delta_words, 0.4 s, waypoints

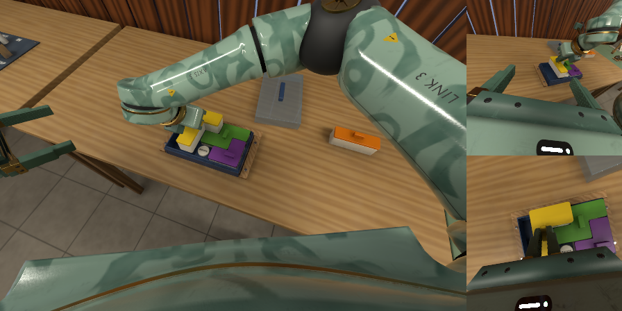R -106 408 334, 19 85 50, 94 -1 -35, 11. L -352 299 222, 69 28 66, 69 0 -72, 110. Base. Camera 510, 0 88 47, 100 0 0

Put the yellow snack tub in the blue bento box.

R down 30 tipaway 1 ccw 1 close 5 L right 0 tipaway 0 B500500500
